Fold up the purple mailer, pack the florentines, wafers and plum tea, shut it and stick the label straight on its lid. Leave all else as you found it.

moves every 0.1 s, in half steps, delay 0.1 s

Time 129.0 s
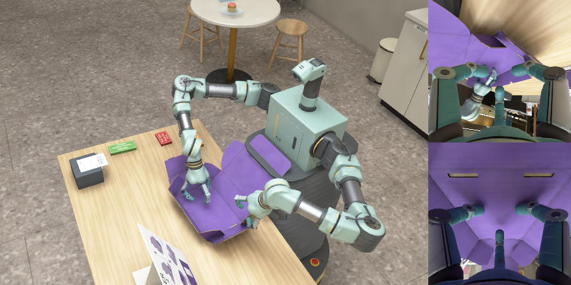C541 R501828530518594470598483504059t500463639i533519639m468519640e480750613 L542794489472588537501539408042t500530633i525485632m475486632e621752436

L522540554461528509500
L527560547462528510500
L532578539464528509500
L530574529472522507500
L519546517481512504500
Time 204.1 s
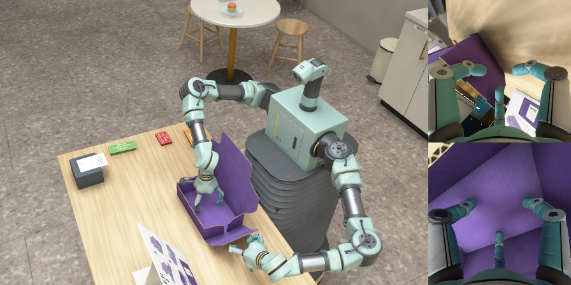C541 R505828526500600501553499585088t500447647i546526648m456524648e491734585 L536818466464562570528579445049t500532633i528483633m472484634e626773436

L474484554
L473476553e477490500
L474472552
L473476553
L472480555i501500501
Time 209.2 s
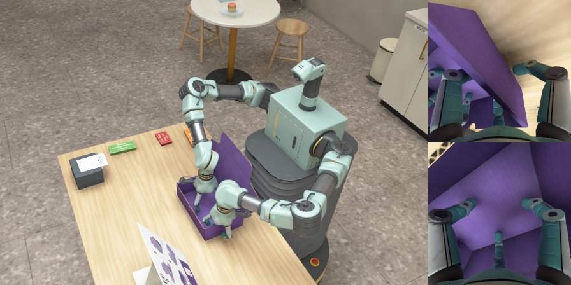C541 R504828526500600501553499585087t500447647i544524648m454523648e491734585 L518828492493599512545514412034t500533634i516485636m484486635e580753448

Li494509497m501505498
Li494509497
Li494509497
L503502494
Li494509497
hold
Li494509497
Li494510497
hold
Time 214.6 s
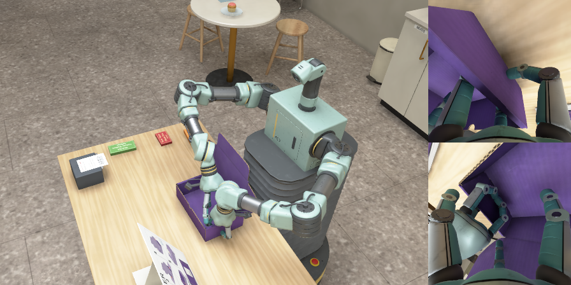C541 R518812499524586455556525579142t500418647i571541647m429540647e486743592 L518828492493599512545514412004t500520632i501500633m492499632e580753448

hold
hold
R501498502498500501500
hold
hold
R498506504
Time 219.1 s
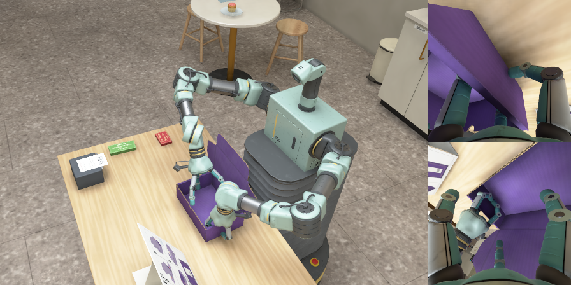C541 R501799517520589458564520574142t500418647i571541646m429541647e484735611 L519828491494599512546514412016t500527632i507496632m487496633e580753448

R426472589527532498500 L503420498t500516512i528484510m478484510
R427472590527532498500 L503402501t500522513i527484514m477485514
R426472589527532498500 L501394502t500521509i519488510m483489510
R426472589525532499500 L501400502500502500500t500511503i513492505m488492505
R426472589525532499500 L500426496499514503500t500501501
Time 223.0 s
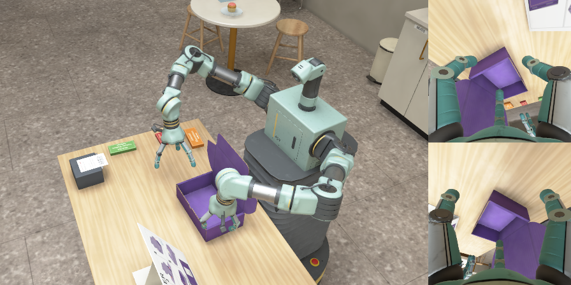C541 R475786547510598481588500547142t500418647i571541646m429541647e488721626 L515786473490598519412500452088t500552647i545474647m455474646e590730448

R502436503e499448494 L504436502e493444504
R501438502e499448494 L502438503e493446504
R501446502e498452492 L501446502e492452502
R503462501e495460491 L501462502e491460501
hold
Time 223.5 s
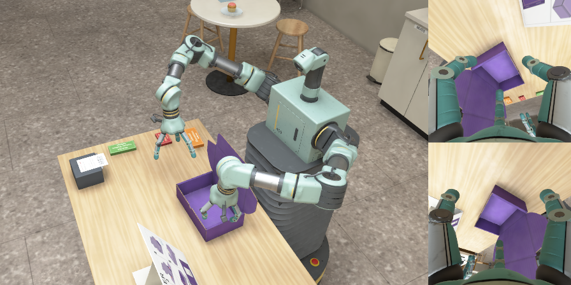C541 R475776547510598481588500547142t500418647i571541646m429541647e488709626 L515775473490598518412500452088t500552647i545474647m455474646e590719448

hold
L503498501
hold
hold
hold
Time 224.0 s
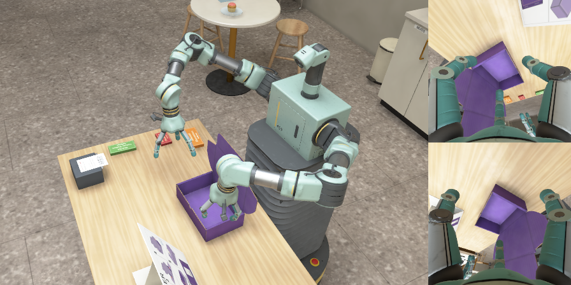C541 R475775547510598481588500547142t500418647i571541646m429541647e488708626 L515775473490598519412500452088t500552647i545474647m455474646e590717448

Lt500501500
Lt500506501i505497501m495497501
Lt500516502i514492502m486492502
Lt500522501i521488501m479488501
Lt500519500i520488499m480488499
Lt500514498i513493498
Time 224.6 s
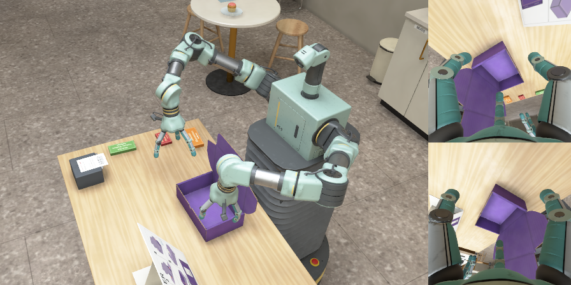C541 R475775547510598481588500547142t500418647i571541646m429541647e488708626 L515775473490598519412500452133t500574648i565462648m435462648e590717448

Lt500508498
Li502499499m498499499
hold
hold
hold
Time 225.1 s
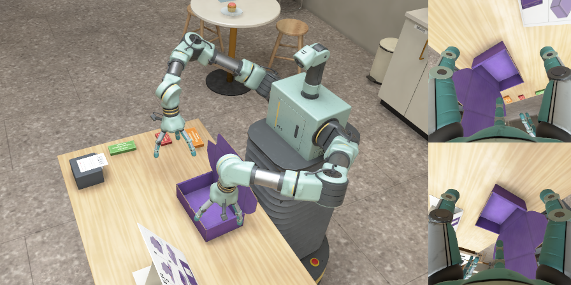C541 R475775547510598481588500547142t500418647i571541646m429541647e488708626 L515775473490598519412500452142t500582646i571459647m430459647e590717448

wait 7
R509510527496486505500t500506500i494496501m505497500
R515522554492474509500t500512500i488493501m510494500
R520534579486462512500t500512499i489494500m510495499
R522536582486460512500t500509499i491495499m509495499
R522536582486460512500t500506500i497498500m508495500
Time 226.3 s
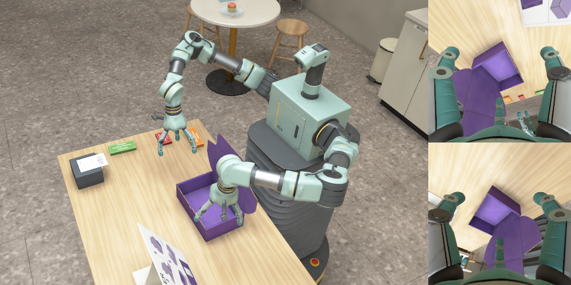C541 R477779556508597478580507560122t500431646i559534647m440535647e488712640 L515775473490598519412500452142t500582646i571459647m429459646e590717448

R523536579486460512500t500505500i496498500m504497500
R523536579486460512500t500505500i496498500m504498500
R523536579486460512500t500502502i488493501m511494501
R523538579488460511500t500498500i498499500m502499500
R521536580488460511500t500503500i494497500m506496500
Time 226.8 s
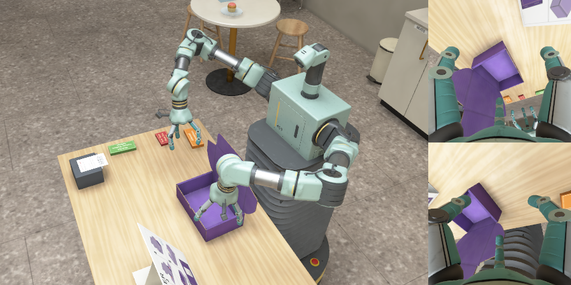C541 R481788573507595470557521579103t500437647i550529647m450529647e493722661 L515775473490598519412500452142t500582646i571459647m429459646e590717448

R521536580488458511500t500502499i504502499m496502499
R522536578486458512500
R522538578486460512500
R522538578486460512500i502501500
R523536579486460512500
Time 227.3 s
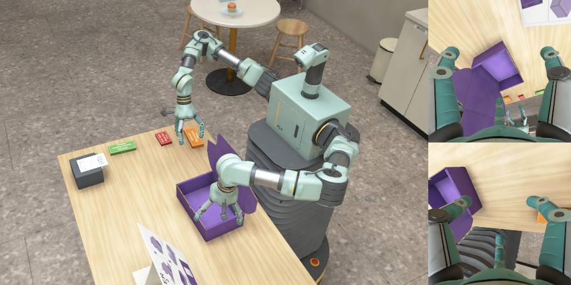C541 R485797592509592462525535590106t500439647i553530646m447530646e503735681 L515775473490598518412500452142t500582646i571459647m429459646e590717448

R523536579486460512500
R522536578486460512500
R522536578488460511500
R522536578488458511500
R520536579488458511500e564544544
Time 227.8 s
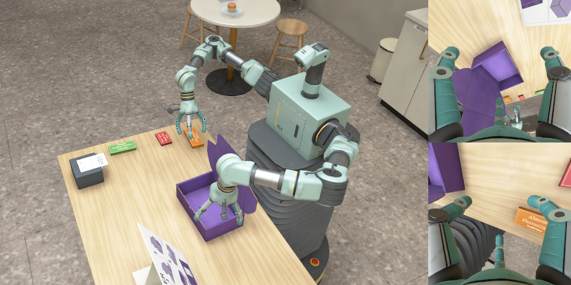C541 R489805609513589456494545589106t500439647i553531647m447530646e518748695 L515775473490598518412500452142t500582646i571459647m429459646e590717448

R520536579486458512500e565536541
R520534574486462512500
R516524551492474509500
R510510525
hold
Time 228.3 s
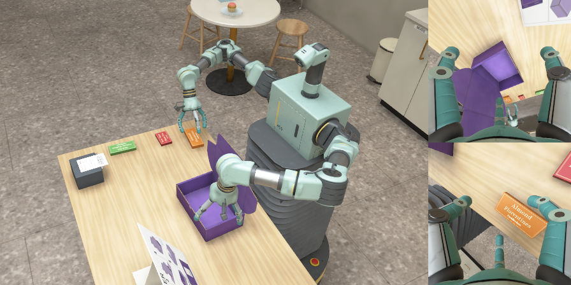C541 R492812622518586452471551581106t500439647i553531647m447530646e530755702 L515775473490598518412500452142t500582646i571459647m429459646e590717448

hold
hold
hold
hold
hold
R503496498
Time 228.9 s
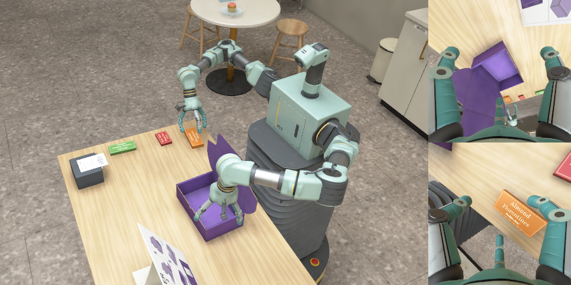C541 R492812622518586453470551581106t500439647i553531647m447530646e530755702 L515775473490598518412500452142t500582646i571459647m429459646e590717448

hold
hold
hold
R500518504t500505500i496498500m505498500
R500542507t500513500i489494500m511494500
R496562509m511494500
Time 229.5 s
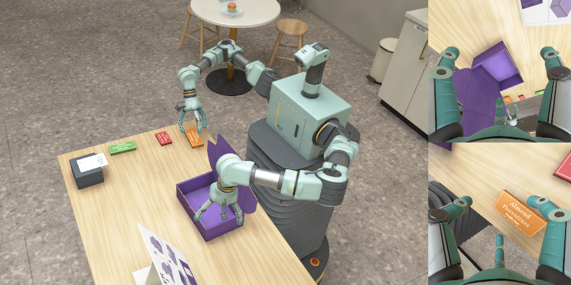C541 R492815622517586453470551581097t500444647i549529647m451528646e529754702 L515775473490598518412500452142t500582646i571459647m429459646e590717448

R498564508i489494500m511493500e483486494
R499550505t500503500i490494500m511494500e482486492
R502534503t500503500i490494500m510494500e485486495
Rt500508500i496497500m504498500
R503504501i499500500
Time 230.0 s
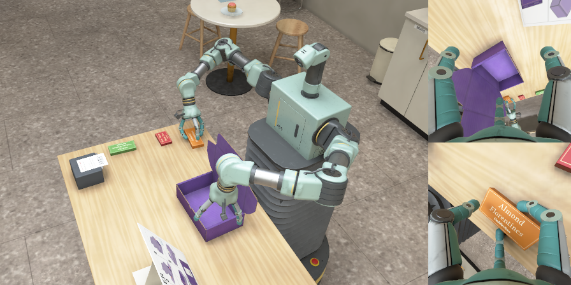C541 R491826624518586453470551581069t500454647i537520647m465520646e527752701 L514775473490598518412500452142t500582646i571459647m429459646e590717448

Rt500507499i489495498m510495498
Rt500516495i475486491m525486491
Rt500526490i462479481m537479481
Rt500524491i461481480m538481480
Rt500490505i499505502m499506502
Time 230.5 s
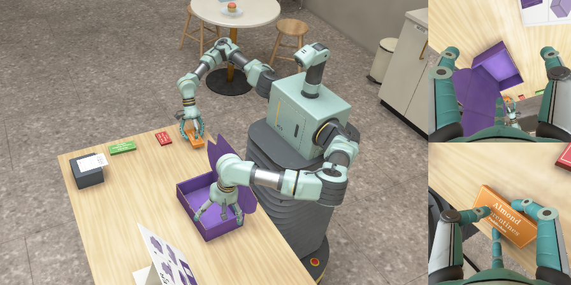C541 R491826624518586453470551581041t500482638i534506644m467505644e527752701 L514775473490598518412500452142t500582646i571459647m429459646e590717448

Ri500511503m499512503
Ri500513503m499515503
Ri498508501m501508501
Ri495507500m504508500
R502496499m505506500
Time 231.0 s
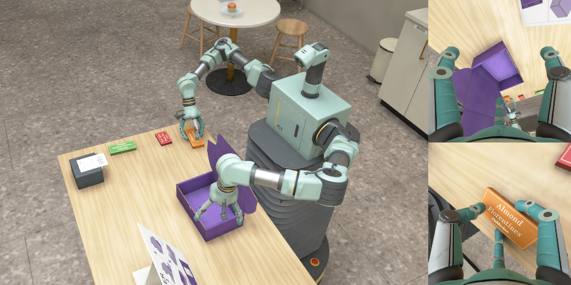C541 R492826624518586453470551581063t500463647i535520648m464520647e527752701 L515775473490598518412500452142t500582646i571459647m429459646e590717448

R502486499i494504499m506504499
R502472499i494502499
R502446499i494500499m507499499
R502422499i493498499m508497499
R503404501i493497499m509496499
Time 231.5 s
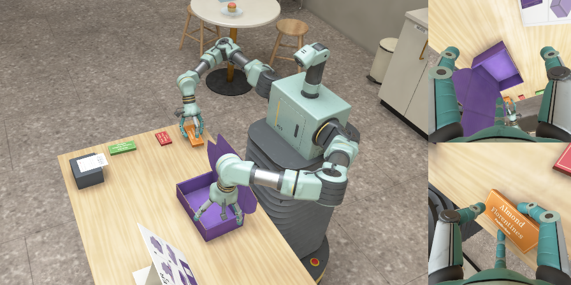C541 R491819624517586453470551581065t500463647i535524647m465525647e529752702 L514775473490598518412500452142t500582646i571459647m429459646e590717448

R504402500i492495498m509495498
R504430500i491495498m509494498
R503464498i491495498m509494498
Ri490495498m510495498
hold
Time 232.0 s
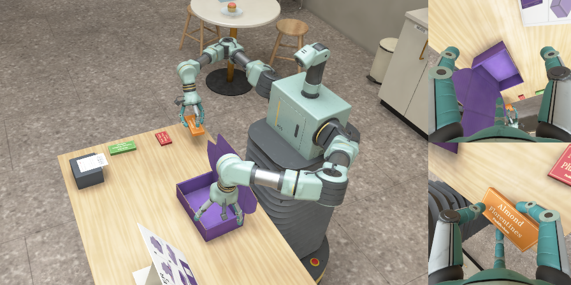C541 R492806624517586453470550581061t500463647i535520647m465519647e530752702 L514775473490598518412500452142t500582646i571459647m429459646e590717448

Ri489496498m511496498
hold
R500494493i488497497m512497497
R492490458500498500500
R482484416i487497497
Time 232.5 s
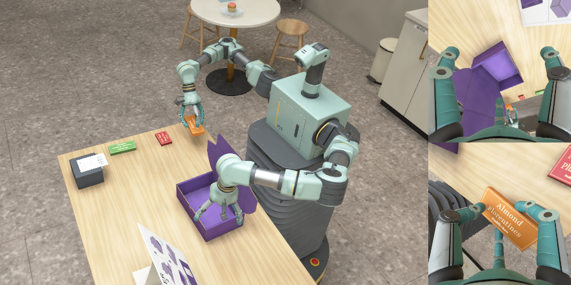C541 R491806622518586453470551581060t500463647i535518647m466518647e529751702 L515775473490598518412500452142t500582646i571459647m429459646e590717448

R477480384500496500500m513498498
R480476373500496500500i486497497m513498497
R486472372m514498497
R493470372498496501500i485497497e404460414
R500472373m515498497e410460409
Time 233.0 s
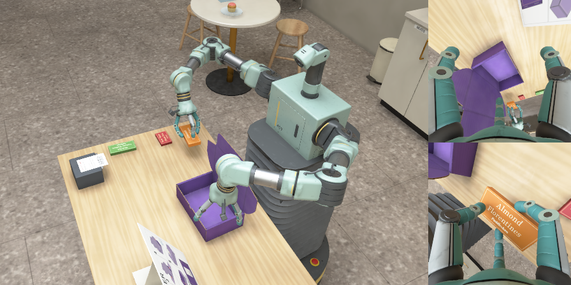C541 R487801593520586453468551580060t500463647i534518647m466518647e507744686 L514775473490598518412500452142t500582646i571459647m429459646e590717448

R505472372499496503500e414458399
R512474373501496502500i484498496
R517476373500496500500m516498496
R521478372500496500500
R524484373i483498496m517498496
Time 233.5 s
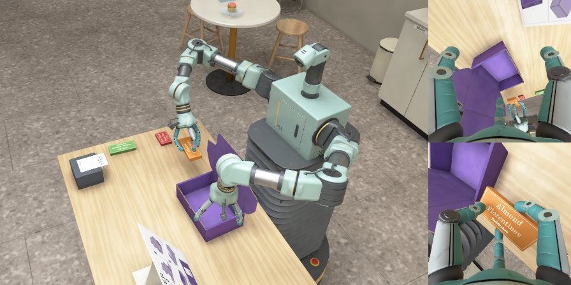C541 R489796568521587454465550579060t500463647i534518647m466518647e491737664 L514775473490598518412500452142t500582646i571459647m429459646e590717448

R528488373498496501500e448480378
R534496374498496501500i482498496m518499496e456484375
R537504377498496501500e463490376
R542516381498496501500e470502372
R544526384498496501500i481498496m518498496
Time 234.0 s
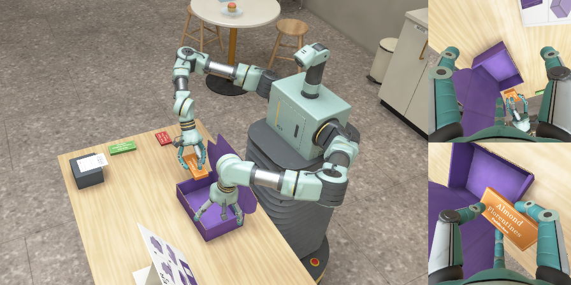C541 R497797538522587455462550578060t500463647i534518647m466519647e482733637 L515775473490598518412500452142t500582646i571459647m429459646e590717448

R550538390498496501500i481498495m519498495
R550554399500496500500i480498495
R551568408500496500500
R551582420498496501500m520498495
R547588434498496501500i479497495
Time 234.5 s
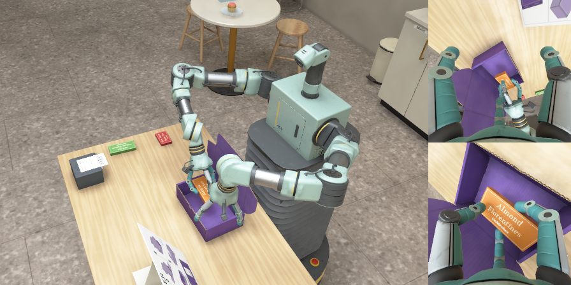C541 R507809519524587456460550577060t500463647i534519647m466519647e480740612 L515775473490598518412500452142t500582646i571459647m429459646e590717448

R533576458m520497495
R517558481m521497495
R505544497i478497494m521497494
R502538503
R502526503m522497494
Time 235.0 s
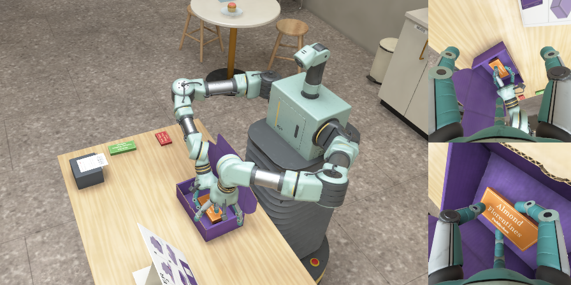C541 R511823513524586456459550576060t500463647i534519647m466519647e480749604 L515775473490598519412500452142t500582646i571459647m429459646e590717448

Ri477497494
hold
hold
Ri476497493m523496493
hold
R500496504
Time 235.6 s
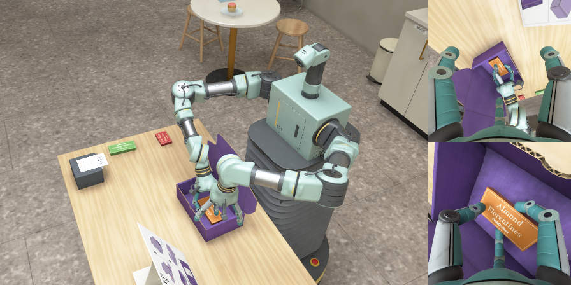C541 R511825513524586456459550576060t500463647i534519647m466519647e480751604 L515775473490598519412500452142t500582646i571459647m429459646e590717448

Ri475496493m524496493
hold
hold
Rt500496500i478498494m521498494
Rt500487500i486503496m513503496
Rt500480500i495509498m504509498
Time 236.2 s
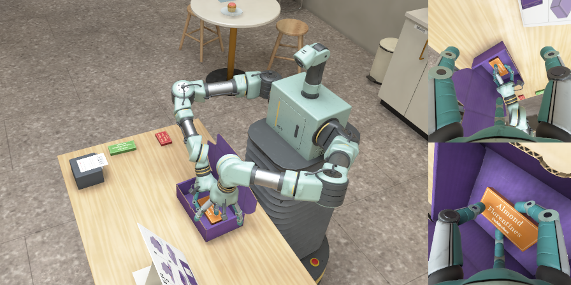C541 R511825514524586456459550576064t500459647i534520647m466520647e480751604 L515775473490598519412500452142t500582646i571459647m429459646e590717448

Rt500482500i500511499m500511499
Ri503509499m497509499
Ri505509500m495508500
Ri506508500m492505501
Ri508507500m490504500
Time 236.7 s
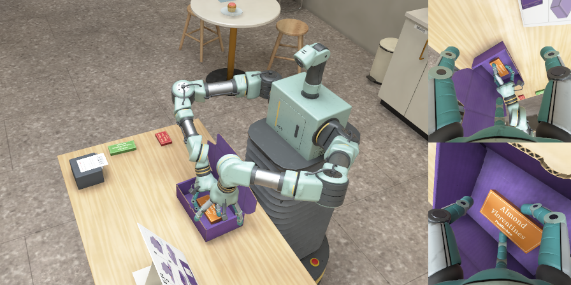C541 R511824513524586455459550576089t500441647i537532646m462531646e480750604 L515775473490598519412500452142t500582646i571459647m429459646e590717448

Ri510506500m489503500
Ri512504500m489503500
Ri513504500m491502500
Ri512503500m493503500
Ri510503500m494502500
